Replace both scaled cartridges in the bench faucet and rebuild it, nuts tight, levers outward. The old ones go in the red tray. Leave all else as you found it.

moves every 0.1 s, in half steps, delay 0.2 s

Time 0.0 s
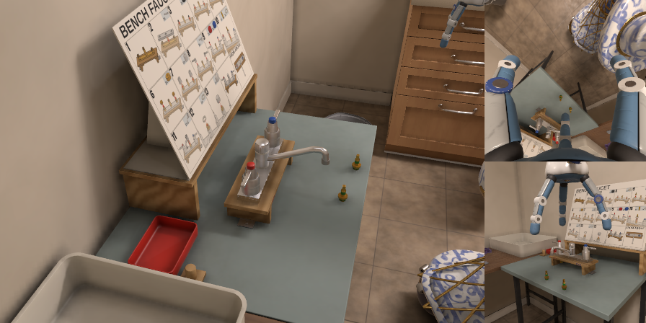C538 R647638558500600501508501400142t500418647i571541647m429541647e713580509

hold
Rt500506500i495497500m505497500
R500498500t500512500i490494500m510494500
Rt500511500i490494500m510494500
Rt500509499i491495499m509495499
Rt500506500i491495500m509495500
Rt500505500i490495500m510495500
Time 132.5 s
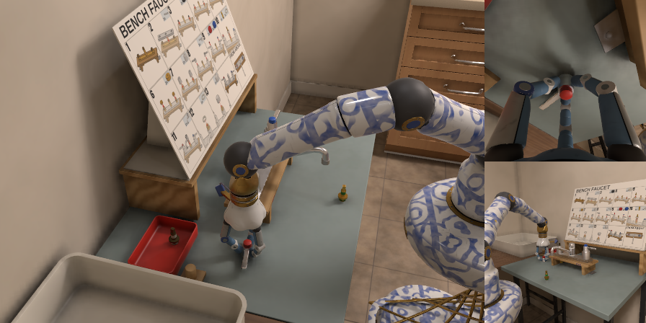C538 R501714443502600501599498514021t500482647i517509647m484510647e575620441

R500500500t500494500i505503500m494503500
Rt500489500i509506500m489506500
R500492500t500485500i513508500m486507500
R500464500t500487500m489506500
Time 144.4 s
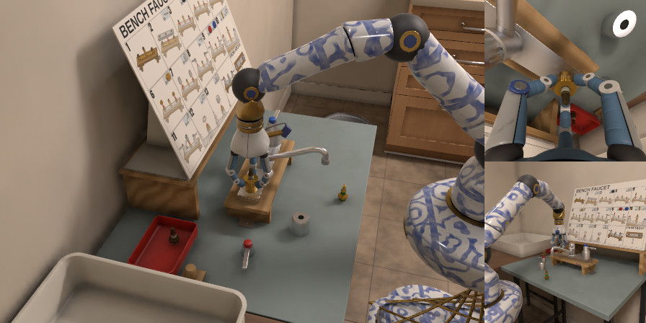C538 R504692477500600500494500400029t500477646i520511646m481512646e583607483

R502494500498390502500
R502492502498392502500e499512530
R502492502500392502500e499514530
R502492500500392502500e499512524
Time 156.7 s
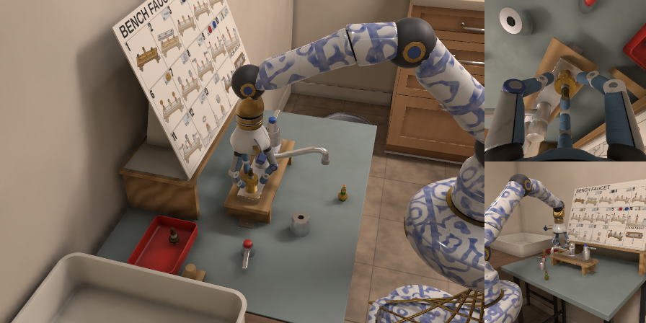C538 R504690477500600500407500536042t500471647i526514647m474515646e582605472

R500500500500608498500e499502486
R500502500502610498500
R500500502502610498500
R500498500500608498500
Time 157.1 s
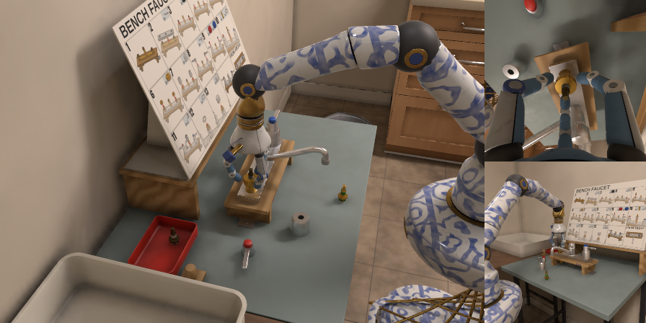C538 R504689477500600500463500593042t500471647i526514647m474515646e582604468

R500500500500608498500
R500500500502608498500
R500500500502608498500
R500500500500608500500
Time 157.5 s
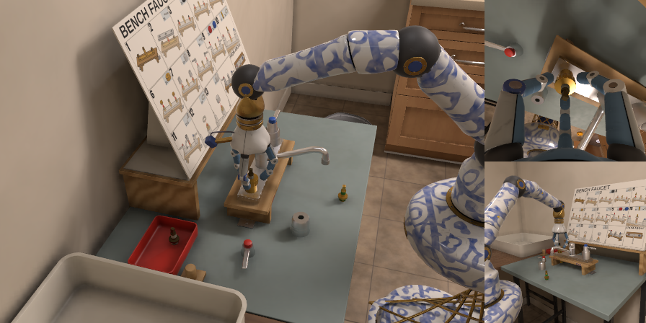C538 R504689477500600500543500590042t500471647i526514647m474515646e581605463

R500500500500610500500
R500498500502610498500
R500498500502600498500
R500500500500562498500
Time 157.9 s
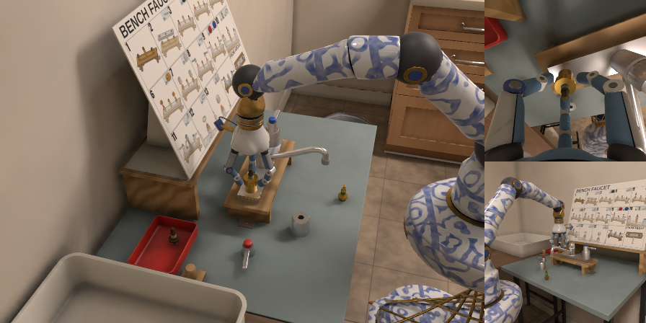C538 R504689477500600500595501531042t500471647i526514647m474515646e581606458

hold
R500500502500504500500
hold
hold
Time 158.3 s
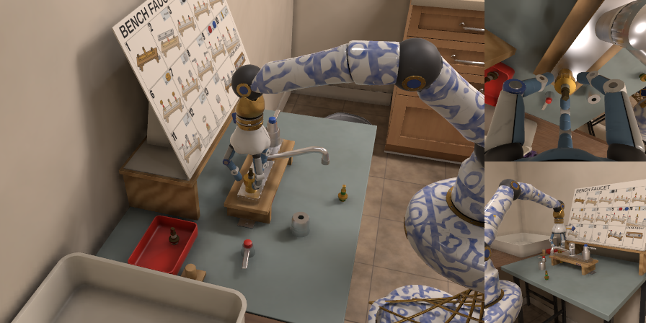C538 R504689477500600500599500483042t500471647i526514647m474515646e580608455

hold
R500502500t500503500i498499500m502499500
Rt500506500i496498500m504498500
Ri496498500
Rt500506500i496498500m504498500
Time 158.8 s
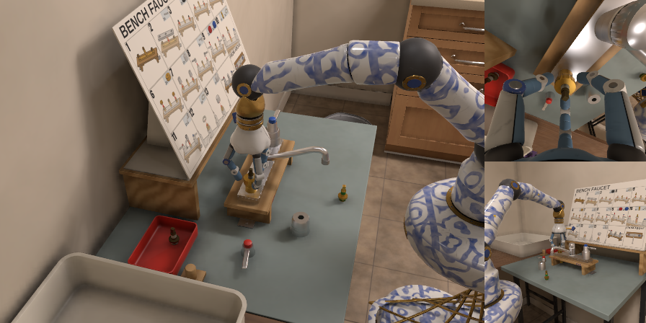C538 R504689477500600500598500483042t500471647i525514647m475514646e580607455

R502500500t500500499i496498500m504498500
R502500500500492500500t500500499i496498500m504498500
R502500500500454500500t500506498i495498498m504498498
R500500500500414502500t500513496i489494495m511494495
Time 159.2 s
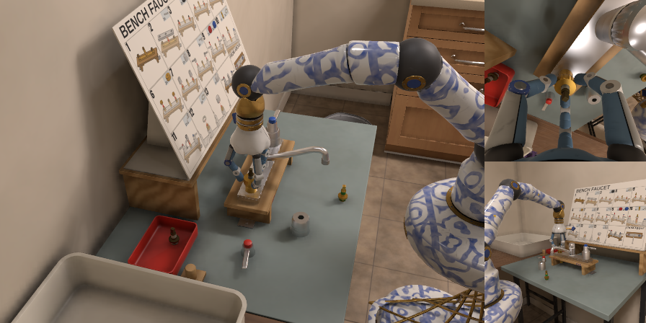C538 R504689477500600500598500483033t500476647i522512647m478512647e580607455

R500500500500394502500t500518493i483489490m517491491
R500500500500392502500t500517493i483487490m518490491
R500498500498392502500
R502498500498390502500i484487491
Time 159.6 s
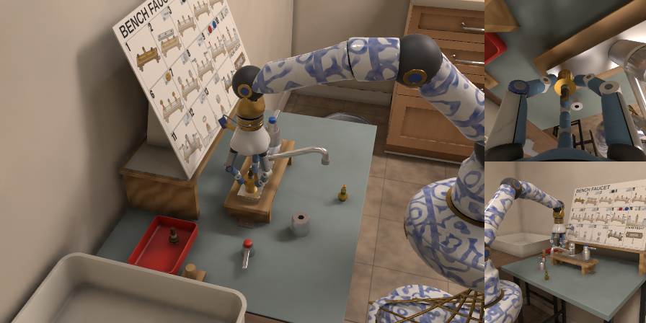C538 R504690477500600500593500536030t500477647i519513646m480511646e581606458

R502498500500390502500
R502498500500392500500i484486491
R500498500500392500500
R500500500498390502500
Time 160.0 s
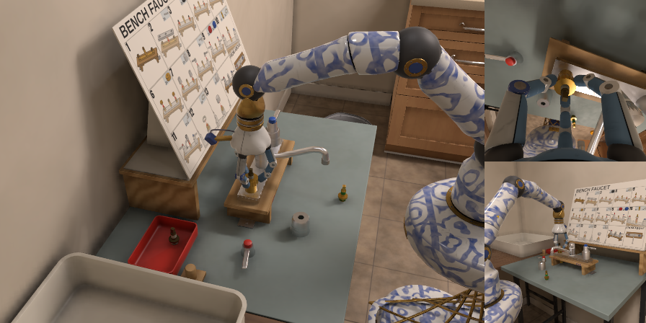C538 R504690477500600500538500593030t500477647i519513646m480512646e582605463

R502498500498390502500
R502498500500392502500
R500500498500392502500
R500500500498392500500
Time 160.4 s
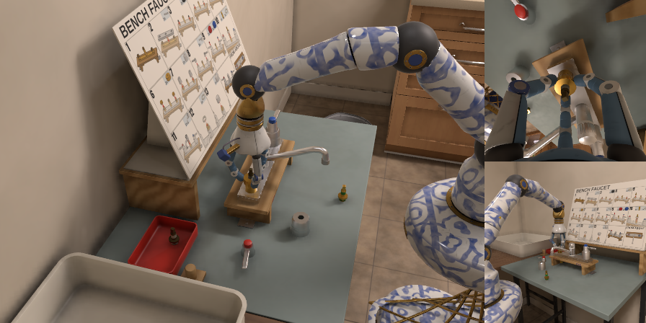C538 R504690477500600500459500591030t500477647i520512646m481512646e582604468

R500498500498392500500i484486490m516489491
R502498500500392502500
R502498500500390502500
R502500500500392500500
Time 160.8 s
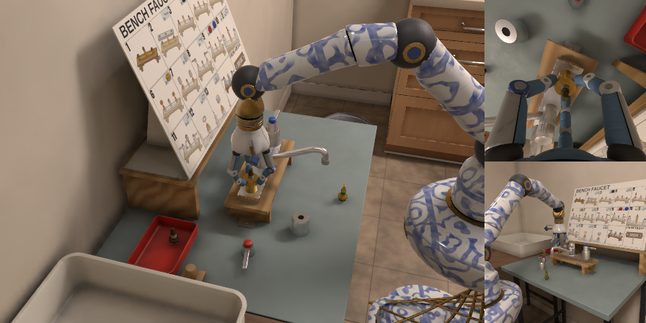C538 R504690477500600500405500532030t500477647i520512646m481512646e582605473

R502500500498392500500
R502498500498390502500
R502498500500390502500i485485491m516489491
R502498500500392502500
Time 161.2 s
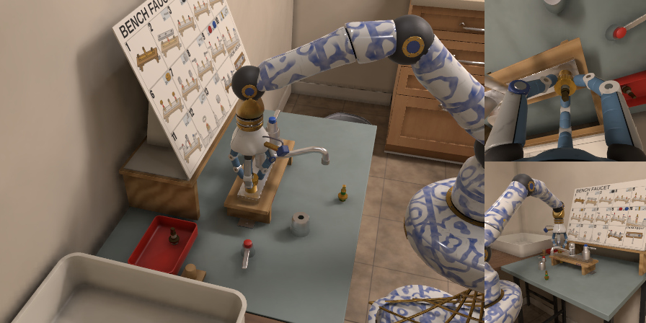C538 R504690477500600500412500453030t500477647i519512646m480512646e583605477

R500498500500392500500
R502498500500390502500
R500498502498392502500
R500498502498392502500
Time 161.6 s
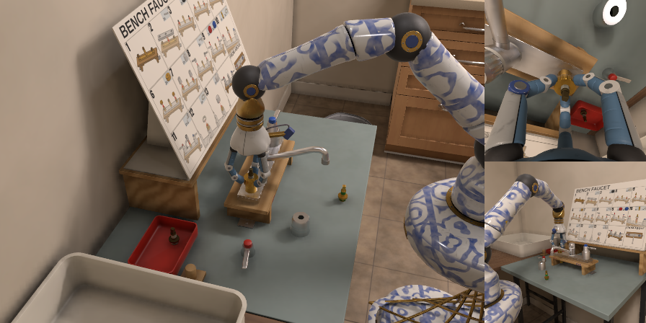C538 R504690477500600500475500403030t500477647i520511646m480511646e583606482

R500498500500392502500
R502498500500392502500
R500500500500392502500
R500498502500392502500
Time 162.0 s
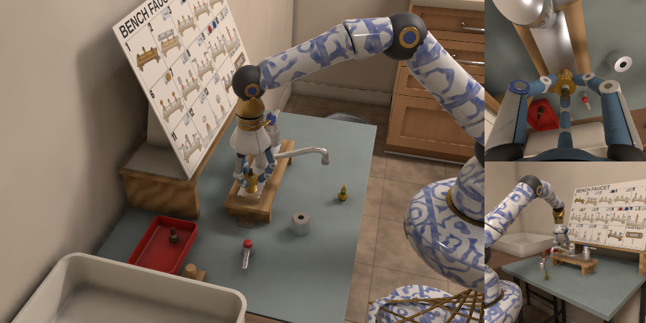C538 R504690477500600500553500415030t500477647i520511646m480511646e583608487

R500498502498392502500
R500500500498398502500m515488492
R500494500500436500500e500510518
R500490500500478500500
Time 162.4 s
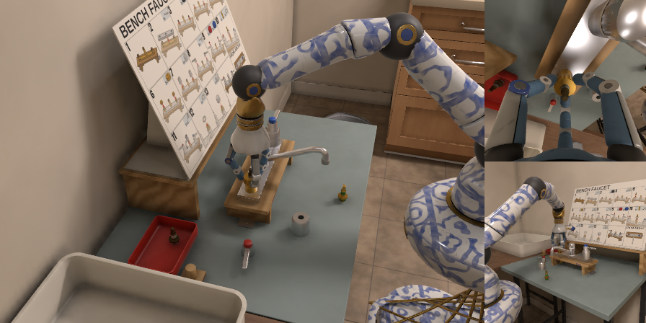C538 R504690477500600500598500481030t500477647i521510646m481512645e583610492

R500492500
hold
R500498500
hold
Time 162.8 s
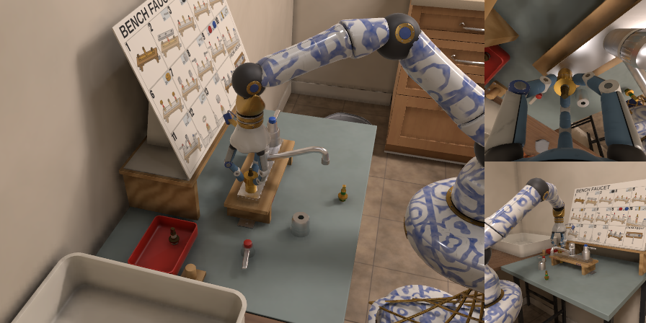C538 R504689477500600500600500509030t500477647i521510646m480511645e583611494

hold
hold
R500484500500508500500i483488491m514488492
R502466500500516500500
R502450498500522500500
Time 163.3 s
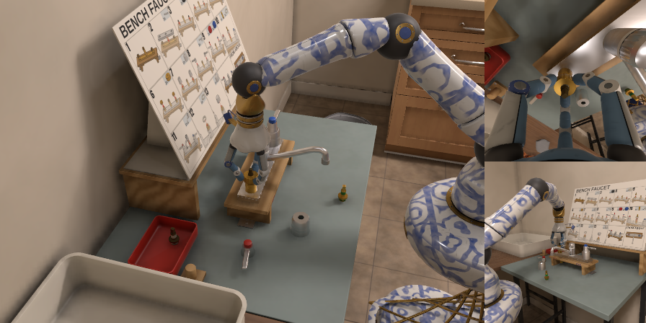C538 R504688477500600500600500508030t500477647i521510646m480511645e583611494

R502444498500524498500
R507458485500524498500
R517482468500526500500
R528510443502526500500
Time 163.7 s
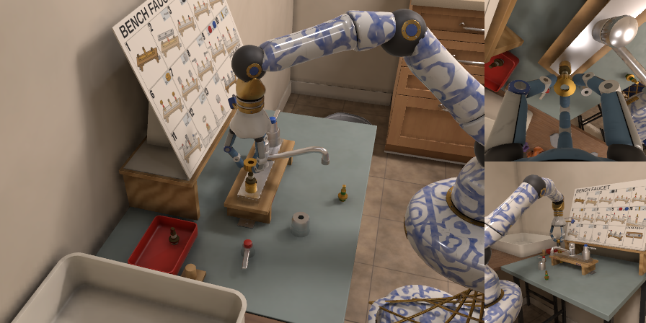C538 R505678476500600500600500491030t500476647i520510646m480511645e584608492

R536532424502524498500
R540546417500524498500
R540554419500526500500
R538558426500526500500
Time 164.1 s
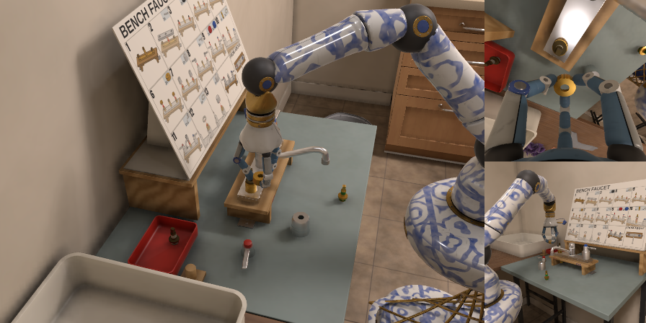C538 R511682463500600501596500473030t500476647i520510646m480511645e587603487

R537564428498524500500
R533572434498524500500
R530576441500526498500
R523578451500526498500
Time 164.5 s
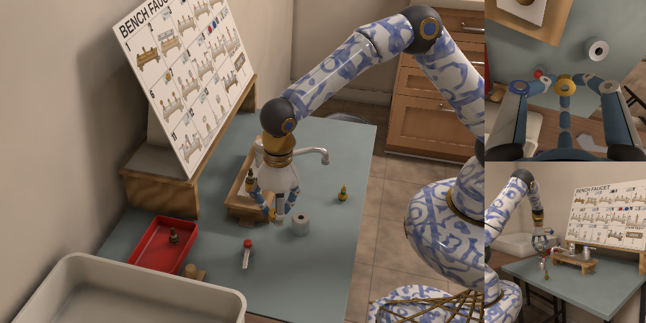C538 R519695447500600500589500455030t500476647i520510646m480511645e587601480

R515576466500524500500
R508560483500518500500
R504540496500512500500
R500520500500508502500
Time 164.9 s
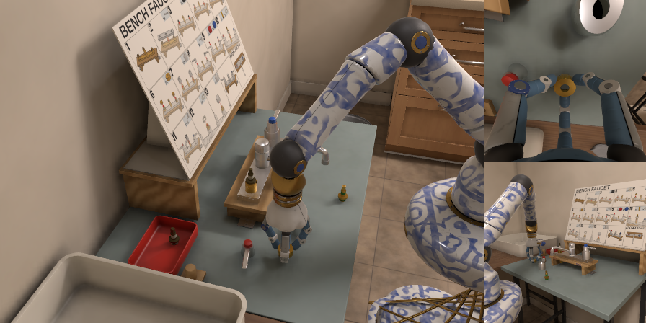C538 R523712437501600500579500439030t500476647i520510646m480511645e582605474

R500506500
hold
hold
hold
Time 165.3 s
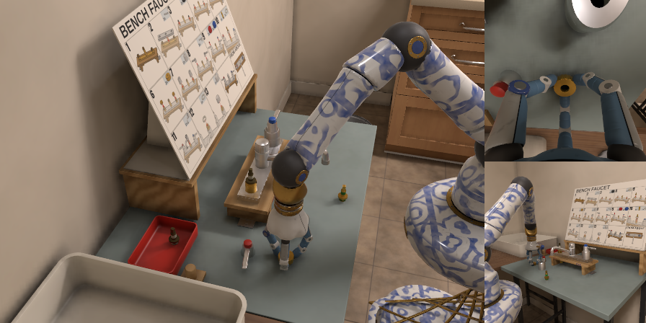C538 R523716437500600501576501435030t500477647i520510646m480511645e580607473

Rt500509497i492494496m507494497
R500504500t500501500i499500500m501500500
Rt500499500i501500500m499500500
Rt500498500i501500500m499500500
Rt500497500i501500500m498500500
R500502502t500496500i502501499m498501499
R500500502t500493500i504503500m495503500
R500494502t500493500i505504500
R500474502498508500500t500493501i503503501m497502501
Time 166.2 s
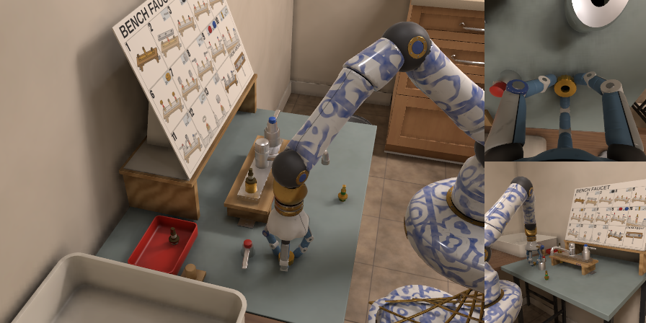C538 R523716437499600501576501435035t500475646i522512646m477512646e580607473

R498450504496516502500t500499500m500501500
R493432515495524507500t500501500m501500500
R489424527493532509500t500502500i499500500m501500500
R484426538491534507500
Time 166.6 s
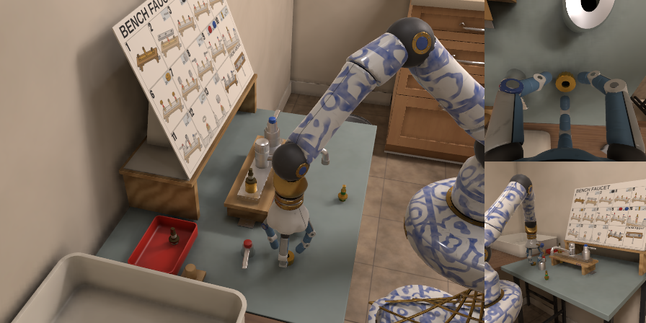C538 R523710437499600499572500431046t500468647i527515647m473515646e583604474

R479430546491534507500t500501500
R477434551491534507500
R476438555490534505500
R472444559490534505500
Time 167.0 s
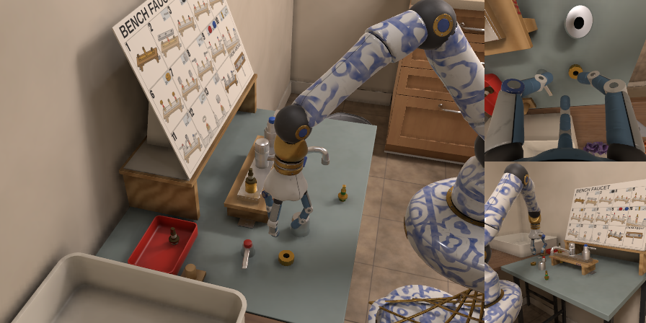C538 R519694445491599494553500415044t500470647i526515647m474515646e593596477

R470450561490534505500
R471452565488534505500
R469460568486534505500
R469472570486534505500
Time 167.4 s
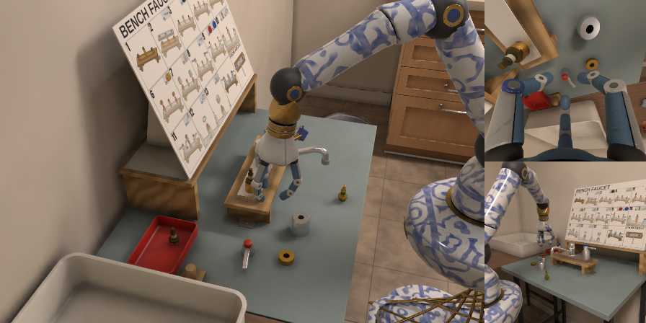C538 R514682457485598490530495405044t500470647i526515647m474515646e598593481

R471488567488534505500
R475510553486534503500
R484530536486532503500
R492538519488528503500
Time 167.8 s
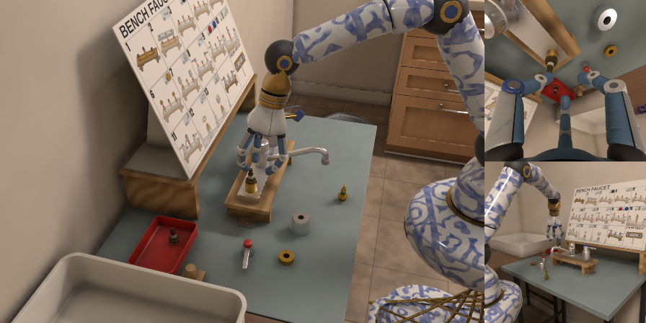C538 R507675472478596485505486401044t500470647i526515647m474515646e600594486

R499538506490522503500
R500522500494512503500
R500508500
hold
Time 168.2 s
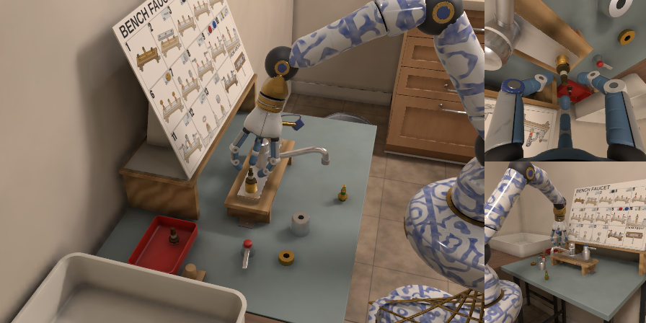C538 R505683477472594481485476404044t500470647i526515647m474515646e599595489

hold
hold
R500500502t500505500i496497500m504498500
R500502502
Rt500505500i496497500
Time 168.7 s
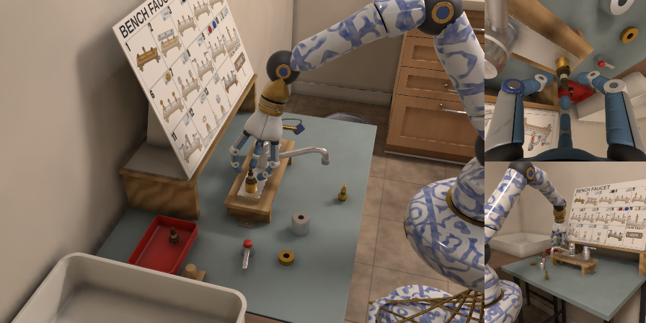C538 R505684477471594481483476404044t500470647i526515647m474515646e599595489

Rt500505500i495497500m504498500
Rt500505500i495498500m503498500
Rt500505500i495498500m503498500
Rt500505500i495497500m504498500
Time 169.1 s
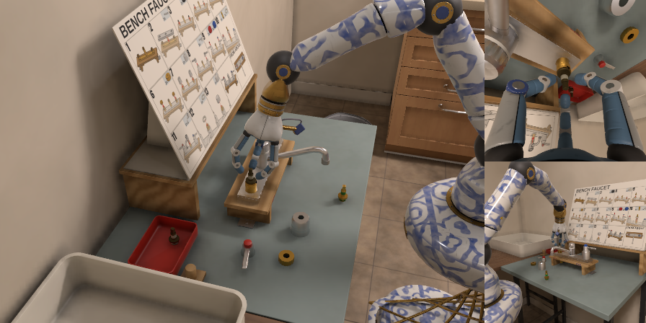C538 R505684477471594481484476404033t500476647i522512647m478513646e599595490

Rt500505500i496497500m504498500
Rt500505500i495497500m504498500
Rt500505500i495497500m504498500
Rt500505500i495497500m504498500
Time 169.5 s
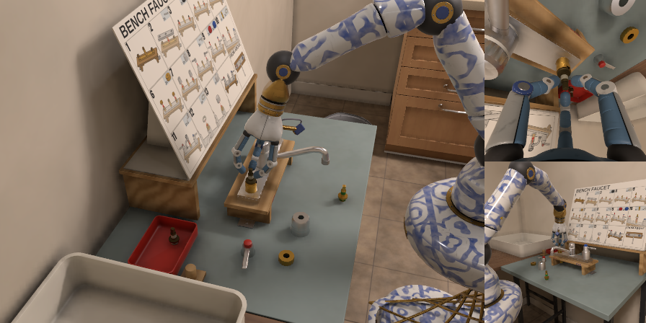C538 R505684477471594481484476404022t500482647i516509647m482510646e599595490

Rt500505500i495497500m504498500
Rt500505500i495497500m504497500
Rt500505500i495497499m504497500
Rt500501500i498499499m500499500
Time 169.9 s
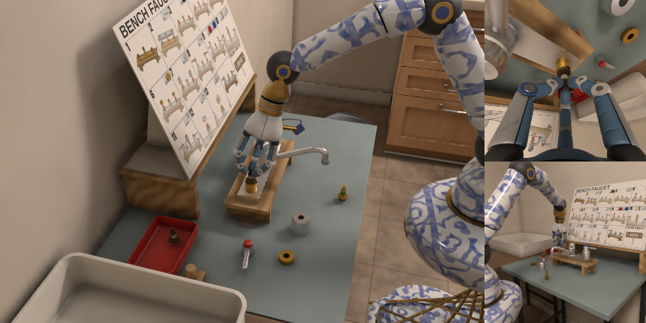C538 R505684477471594481484476404011t500488647i511506647m487508646e599595490

Rt500504498i493496496m505497497
Rt500508495i488493492m511494493
R500496500t500511493i485491490m514493491
R502478500500504500500t500510494i485492491
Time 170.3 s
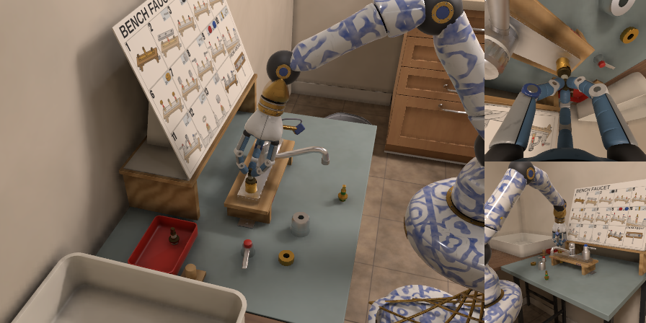C538 R505684477471594481484476404007t500490647i509505647m487507647e599595490

R498460496500508502500m513494493
R486464485498510504500
R469480473498514504500t500505498i488495493m510496495
R447500457499516506500t500503498i489497494m508497496
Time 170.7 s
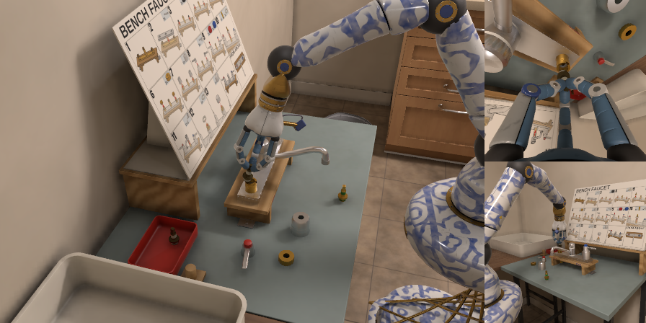C538 R505680477470594482481476405002t500493645i508503646m489505645e600594488

R431514441499516506500t500504498m509497496
R423522434497514506500t500505497i487497493m511497495
R423526436497514506500t500507497i486496492m512496494
R423530436499516506500i485495491m513495493
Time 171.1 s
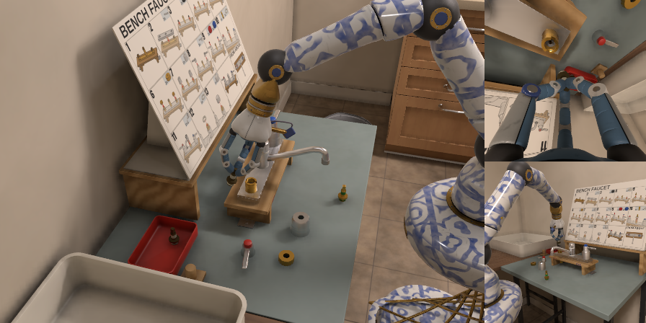C538 R494679468465592485472474408003t500493645i508503646m489505645e594597484

R423532434499516508500
R423534434497516508500
R423536436497516508500i485496491
R423536438497516508500
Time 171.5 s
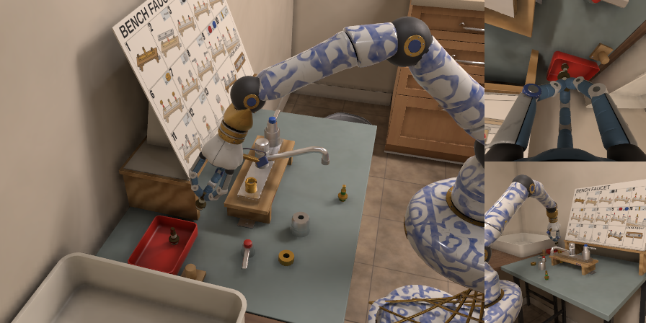C538 R477685454459590487463471412002t500494645i508503646m489506645e580607475

R427534439497516508500
R438530450497516508500
R454524463497514510500
R474512481
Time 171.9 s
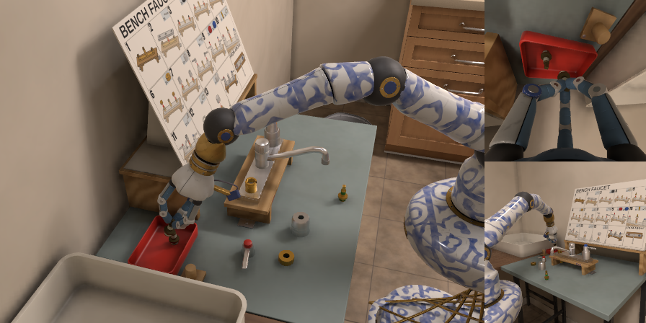C538 R460692441454588490454467418002t500494645i508504646m489506645e568623463

Rt500505497i484496492m514495493
hold
hold
hold
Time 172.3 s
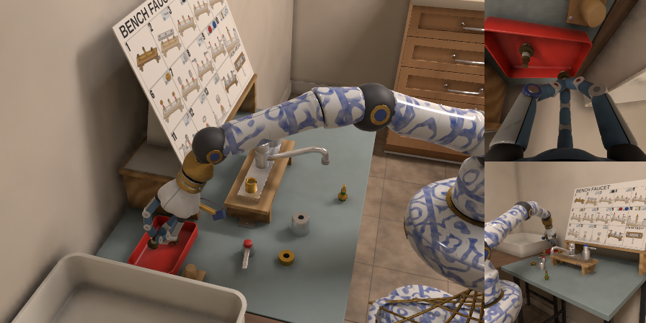C538 R454695435449586492451464421002t500494645i508504646m489506645e564632458

R500528500498502502500i483496490m514495492
R498554500
R498558502500500502500m515495492
R500544502i484497491
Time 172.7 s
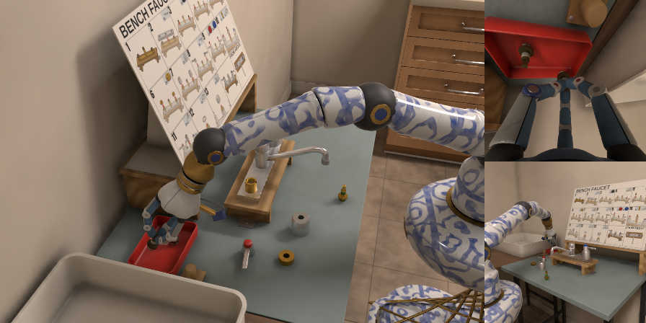C538 R454697435449585492451463421002t500494645i508504647m489506645e564632458

R502520500t500501499i488499494m510498495
R502506500
Ri487498493m511497494
Rt500501500
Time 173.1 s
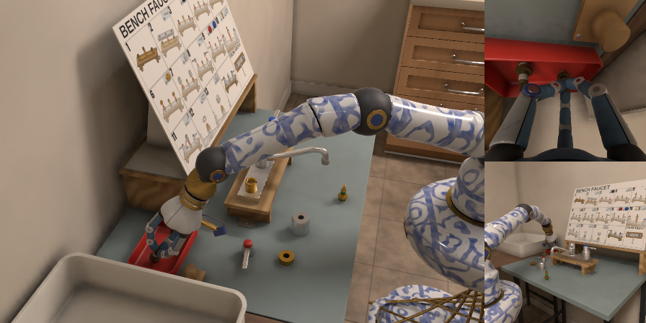C538 R453707435448585492451462421002t500494645i508504646m489506645e563634458

Ri490498495m509498496
R500502500t500501500i496500499m503499499
Rt500500499i501500500m499500500
Rt500499500i501501500m499501500
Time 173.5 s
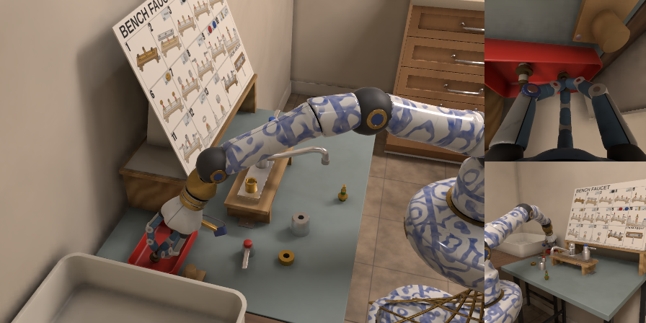C538 R454707435448585492451463421003t500493645i508504646m489506645e563634458

R498500500t500497500i502501500m499501500
Rt500497500i502501500m498501500
R500492500t500493500i506504500m495503500
R502472500500498498500t500487501i510507500m490506501
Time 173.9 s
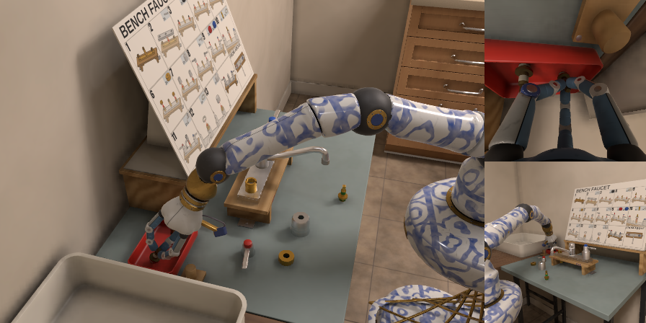C538 R453707436448585492451463421006t500492645i510505647m487507646e563634458

R508450499502496496500t500488501m492505501
R530442495505494493500t500491501m496503501
R555442488507492491500m499500500
R577448488507492489500
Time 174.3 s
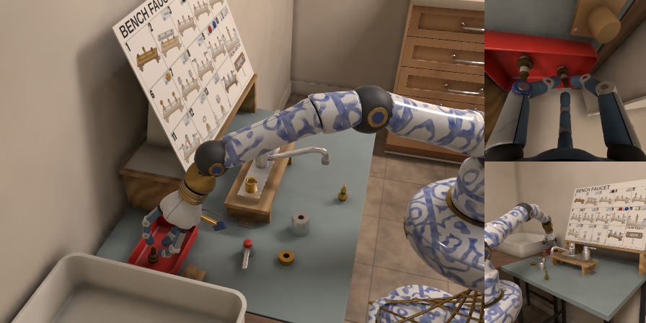C538 R454701435449586491452464420026t500480646i518510647m480512646e564632459

R592456492505492489500
R600466498505490489500
R603472503507490487500
R602476509507492487500
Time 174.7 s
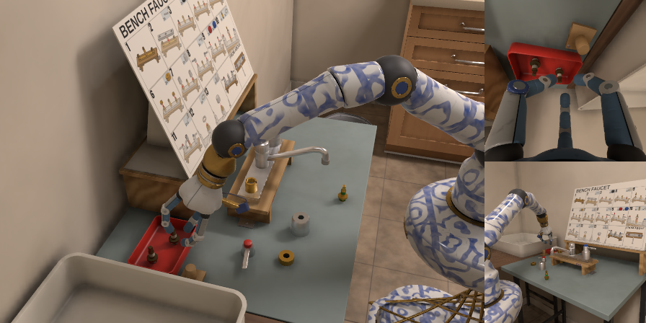C538 R469690433455589493454470416032t500476646i520512647m479512647e574615459

R600478514507492487500
R601482520505490487500
R601486526505490485500
R600488532507492485500
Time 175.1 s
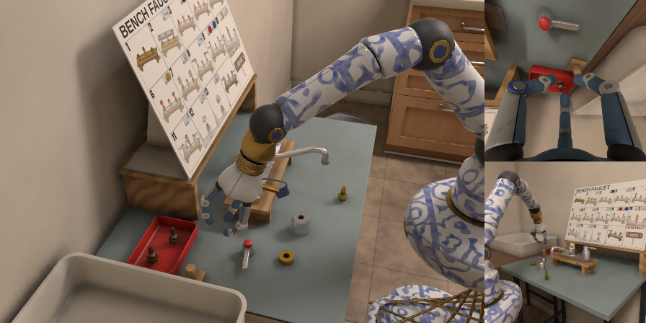C538 R491685435462592494458477412032t500476646i520512647m479512646e588599462

R598490536507492487500
R595492542505490487500
R592496549505490487500
R588500553505490487500
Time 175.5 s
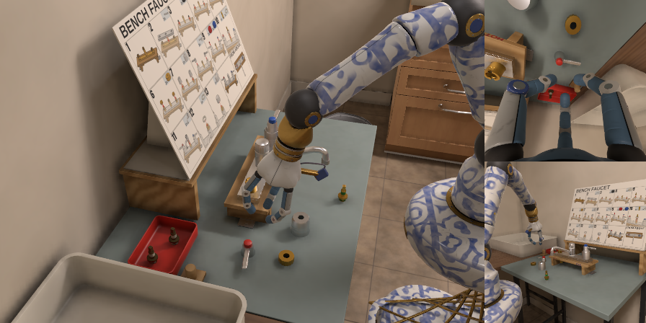C538 R513682442470595496462484409032t500476646i520512647m479512646e603589465

R588502557505490487500
R585504563505492485500
R580508568503492486500
R574514571503490488500
